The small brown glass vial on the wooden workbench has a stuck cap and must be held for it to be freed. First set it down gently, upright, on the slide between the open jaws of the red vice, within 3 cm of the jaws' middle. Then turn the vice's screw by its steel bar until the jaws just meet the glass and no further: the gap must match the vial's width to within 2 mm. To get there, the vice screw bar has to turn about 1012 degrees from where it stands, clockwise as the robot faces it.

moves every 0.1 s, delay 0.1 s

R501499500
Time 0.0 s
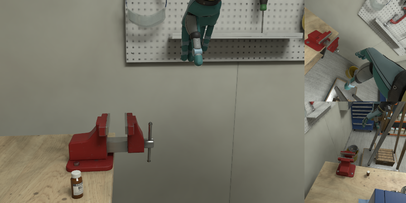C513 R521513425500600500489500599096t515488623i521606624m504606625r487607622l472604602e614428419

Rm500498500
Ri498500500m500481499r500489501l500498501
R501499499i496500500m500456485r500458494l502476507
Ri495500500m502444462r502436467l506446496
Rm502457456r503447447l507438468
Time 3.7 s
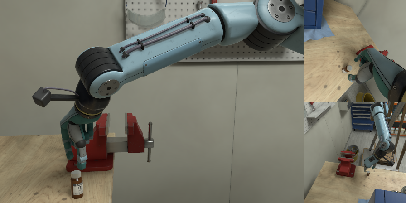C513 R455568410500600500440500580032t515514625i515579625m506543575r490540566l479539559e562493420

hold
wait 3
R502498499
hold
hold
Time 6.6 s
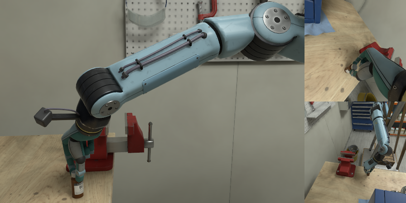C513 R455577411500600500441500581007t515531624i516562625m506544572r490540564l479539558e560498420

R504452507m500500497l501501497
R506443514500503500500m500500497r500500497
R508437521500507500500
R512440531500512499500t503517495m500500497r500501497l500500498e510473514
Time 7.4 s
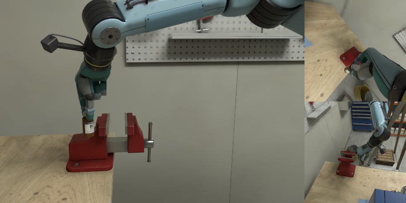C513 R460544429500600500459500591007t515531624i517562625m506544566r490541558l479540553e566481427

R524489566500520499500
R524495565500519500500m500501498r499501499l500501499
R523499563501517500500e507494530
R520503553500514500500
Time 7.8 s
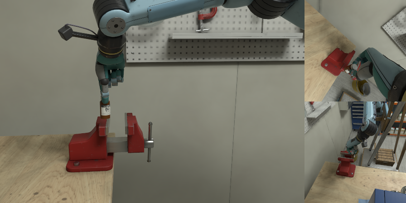C513 R467541451500600500480500598007t516531624i517562625m506544563r490542556l478541551e569475437

R516510542
R511511526
R506507513
R503502505501500500500
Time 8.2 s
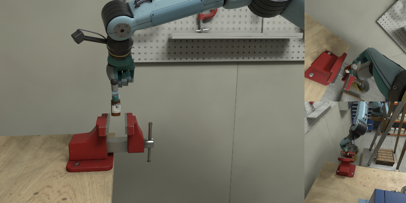C513 R472544465500600499490501599007t516531624i517562625m506545562r490542556l478542551e571474445

hold
hold
hold
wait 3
R501499498
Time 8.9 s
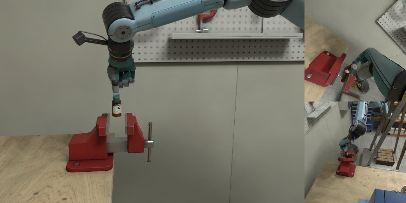C513 R472544466500600500490500599007t516531624i517562625m506545562r490542556l478542551e572474446

hold
hold
hold
R502509500
R502520500500499500500t504517495r500501499
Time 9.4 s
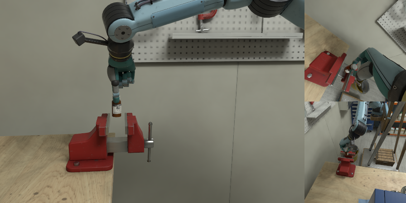C513 R472544465500600500490500599007t516531624i517562625m506545562r490542556l478542551e571474445

R502530501
R502533500
R501531500
R501526499
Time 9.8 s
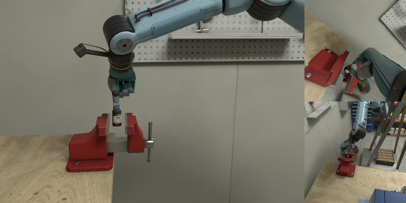C513 R472553466500600500489500599008t517531624i517562625m506545562r490543556l478542551e570477446

R501521500
R502514500t502513496i501488496
R501507500t500504499i500496499
R501502499t500499500i500501500
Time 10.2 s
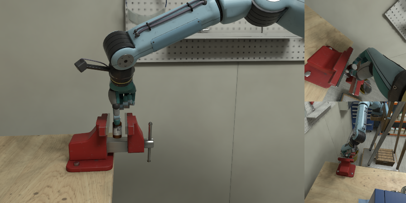C513 R472562466500600500489500599008t517531624i516562625m506545562r490543556l478542551e569480446

R501499499
Rt500499500i500501500
hold
Rt500497500i500502500
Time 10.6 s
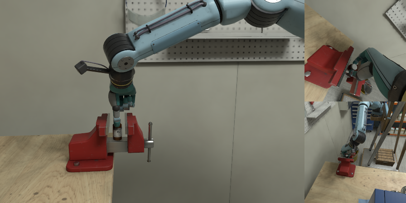C513 R472562466500600500489500599011t517529624i516564626m506545562r490543556l478542551e569480446

Rt500494500i500507500m500499503r500498502l500499502
Rt499493500i500508500m500499506r500499503l500499503
Ri499506500m500500507r500498507l501497504
Rm500500506l501499505
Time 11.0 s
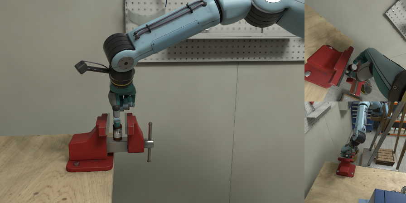C513 R472562466500600500489500599018t517524624i516569626m506544565r490541557l478541552e569480446

Rt499499500m500500506
R502492499t499498500i500502500m500500502r500500502l500500502
R502480499t499495500i500506500m500500502r500500502l500500502e504493503
R503471498497498501500t500491500i500509500m500500502r500500502
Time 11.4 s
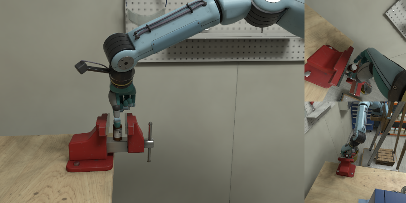C513 R472562466500600500489500599022t516521624i515572626m506544572r490540563l478540557e569480446

R506470498493494504500t500489500i500511500r500500502
R510474496489490506500t500488500i500511500r500500502l501500501
R514479494486488508500t500488500i500511500
R516484492485486509500t500488500i500511500
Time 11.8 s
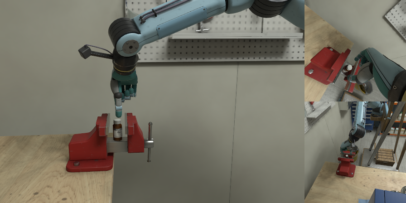C513 R474553465497600494483506598039t515510625i515584626m506544574r490540565l478539559e574472451

R519488490484486509500t500489500i500511500l500500501
R521492488483487510500t500489499i500510499
R522496487482488511500
R523498487482489512500t500496500
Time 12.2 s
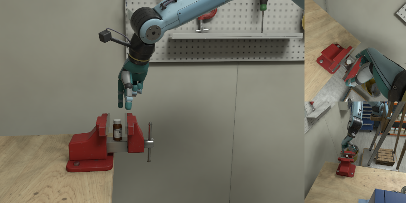C513 R479549461489596475467521592060t515496624i515598626m506544574r490540566l479539560e585461461

R523500487482490513500
R524500486483492514500
R525501485483493515500e534489530
R526501485483495516500e532489524
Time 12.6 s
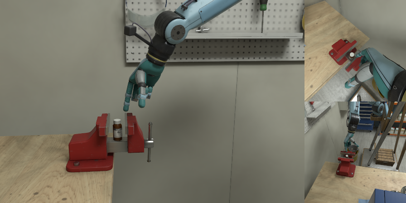C513 R486549456480587454452533582066t515492624i515601625m506544574r490540566l479539560e597454471

R526502484483496517500
R527503483484498518500
R528506481485499517500
R529509480485501517500e494471446
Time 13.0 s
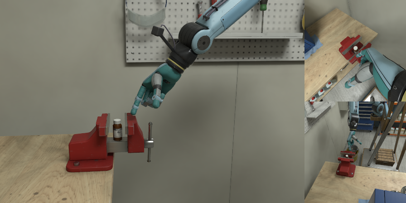C513 R494549450468571437442537572066t515492624i515601625m506544574r490540566l479539560e606449476

R529511479485503518500
R528515482487506520500
R525522485490510520500
R522530487494513520500
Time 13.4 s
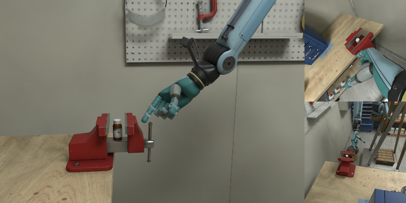C513 R503553443454551427436537567066t515492624i515601625m506544574r490540566l479539560e603442459

R517536489497515519500
R513539493502516517500e453541486
R508539495506516516500e452547484
R505537496509515515500e453549481
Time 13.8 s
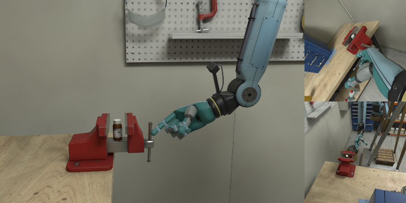C513 R509564439433535434440527575066t515492624i515601625m506544574r490540566l479539560e590451454

R504535497510514513500
R503527498509511509500
R502516498
R501506499502503503500
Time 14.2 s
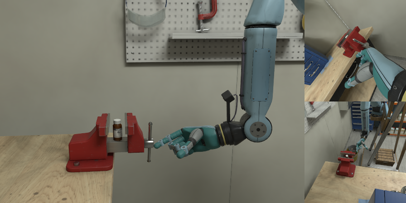C513 R509576439419530449450510586066t515492624i515601625m506544574r490540566l479539560e576467448

R501501499
hold
R501499499500500500500
R499498500
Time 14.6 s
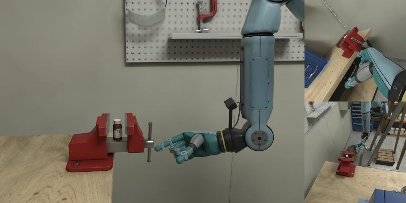C513 R510577439417528452452507587066t515492624i515601625m506544574r490540566l479539560e574470447

R493493504
R485487510
R481483516
R482480521
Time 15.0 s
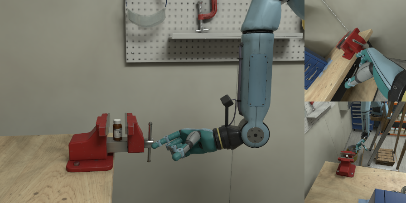C513 R506575441417529452452507587066t515492624i515601625m506544574r490540566l479539560e575468447

R487479526
R492478531e515484512
R495485541e513490517
R495494550i501503500
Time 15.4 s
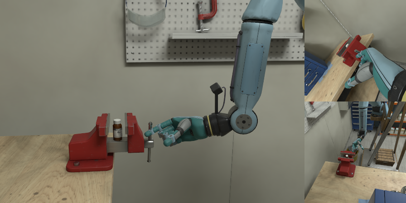C513 R502569450417529451452508587064t515492624i514597626m506544574r490540566l479539560e579463451

R494512556i502508499
R495532552i501512497
R496550534i501513496e482548526
R499562514i498514495e475557516
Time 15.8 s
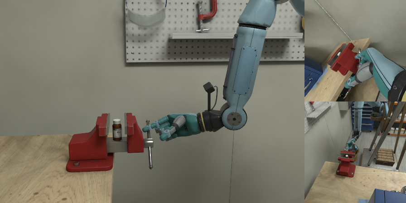C513 R499573466417528452452507587062t515492624i518594627m506544574r490540566l479539560e580467460

R500562485i498516495e472555501
R504555463i496514495e474547490
R505534444i495509496e479528477
R506510435i495501499e485508468
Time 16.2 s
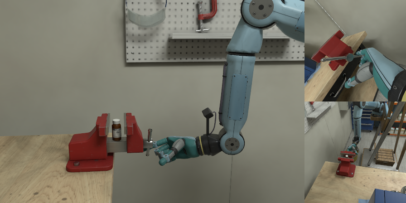C513 R499592462417529453452506588071t515492624i520612622m506544574r490540566l479539560e572484462

R505483437i494493502
R504461445i495487505
R502444467i498484507
R500435489i502484507e528441489
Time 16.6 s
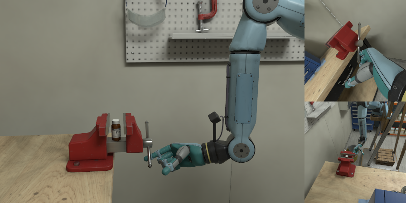C513 R501587445417529453453508588071t515492624i510613620m506544574r490540566l479539560e570481453

R496439517i503486505e531448501
R493450538i504488504e530460512
R492474555e521483525
R492497562i504503500e510505533
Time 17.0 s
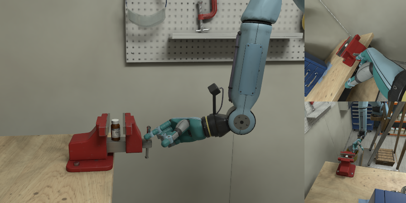C513 R500569451417529452452509588060t515492624i512589627m506544574r490540566l479539560e579464452

R493523556i504511498e497527535
R495545544i502519497e486544532
R497560521i501523495e478555522
R501566498i500525494e474559511
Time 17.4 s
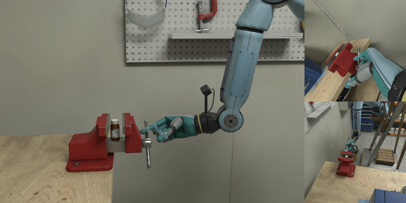C513 R498575467417528452452506587057t515492624i520585629m506544574r490540566l479539560e580469462

R502559471i497525492e473551494
R503546450i494519493e475538481
R505518437i492508496e482514470
R505495434i492500499
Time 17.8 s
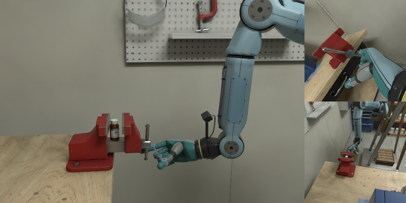C513 R498593459417528453452506588072t515492624i521615620m506544574r490540566l479539560e572485463

R504469444i494493502
R503449458i496485506
R500437482i501481509e524443485
R497433505i503479509e531443495
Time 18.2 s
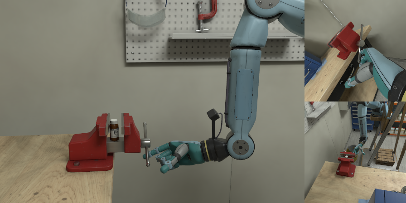C513 R500584444417529453453509588073t515492624i509617617m506544574r490540566l479539560e571479454

R494443531i504480508e531455508
R492462550i504487504e526473521
R492490560e514498530
R493514561i504504500e502519535
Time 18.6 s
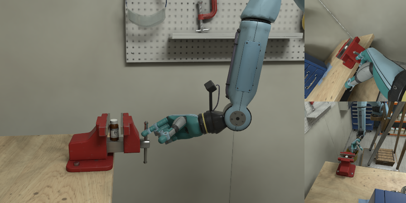C513 R498568453417529452452509587059t515492624i512588627m506544574r490540566l479539560e581463455

R494537548i503512499e490538532
R496555531i502519497e481552526
R498564505i500521496e475558514
R501563481i499522494e473556501
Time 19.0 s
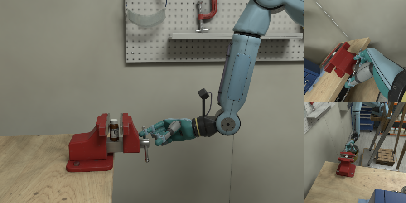C513 R496579468417528452452506587059t515492624i520588629m506544574r490540566l479539560e579472465

R502551457i496520494e474544486
R505531441i494509496e479525475
R505507438i493502498e486504470
R505488444i494495502
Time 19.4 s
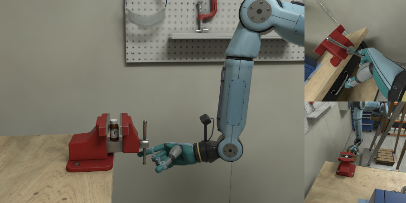C513 R497593456417528453453506588073t515492624i520616620m506544574r490540566l479539560e571487463

R503477457i494490504
R502474470i497487505
R501477482i500486506
R501482489i502487505
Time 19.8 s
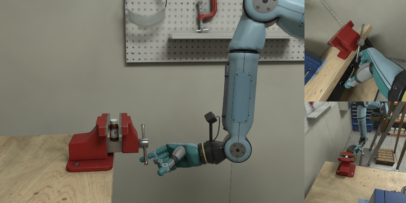C513 R498587444417529453453508588069t515492624i510608622m506544574r490540566l479539560e571482456

Ri503490504
Ri503493503
Ri504496502
R501498499i504498501
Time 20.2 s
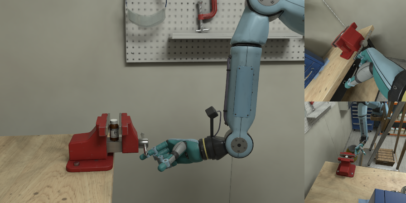C513 R498584442417529452452508587064t515492624i513597626m506544574r490540566l479539560e572478454

Ri504501500
Ri503502500
R500499499i502503499
Ri501504499
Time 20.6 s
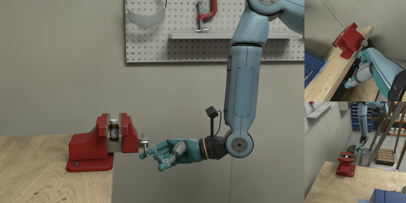C513 R498584442417529452452508587064t515492624i516597626m506544574r490540566l479539560e572478454

Ri501503499
R507499502i501505499
R518498507i501506498
R532496512i500506498e507493509
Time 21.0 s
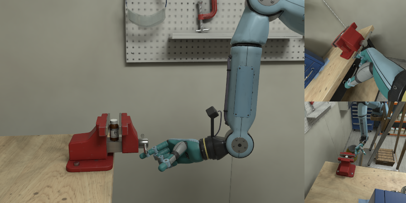C513 R499584442417529452452507587064t515492624i516599626m506544574r490540566l479539560e572478454

R543491514i499503499e510489512
R549486513e513484512
R549481509i499502499e515481511
R540483505e513483508
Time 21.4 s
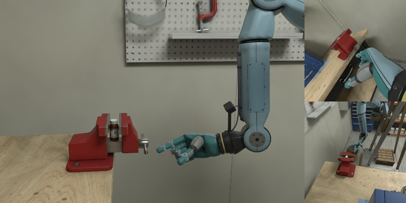C513 R513581447417529452452507587066t515492624i516601625m506544574r490540566l479539560e575474458

R524488502
R511494500
hold
hold
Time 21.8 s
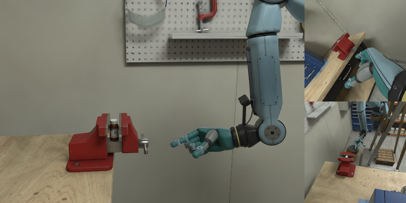C513 R521577448417529452452507587064t515492624i515598626m506544574r490540566l479539560e578470460

hold
hold
hold
R500500500
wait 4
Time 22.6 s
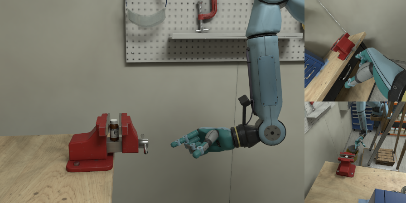C513 R521577448417529452452507587064t515492624i515598626m506544574r490540566l479539560e578470460

hold
hold
hold
hold
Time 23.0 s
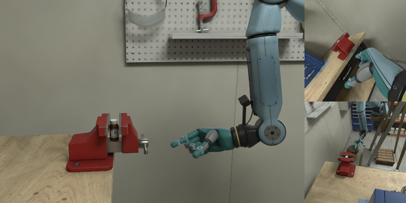C513 R521577448417529452452507587064t515492624i515598626m506544574r490540566l479539560e578470460

hold
hold
hold
hold
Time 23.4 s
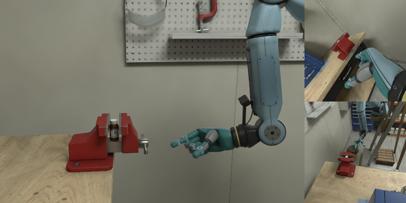C513 R521577448417529452452507587064t515492624i515598626m506544574r490540566l479539560e578470460

done
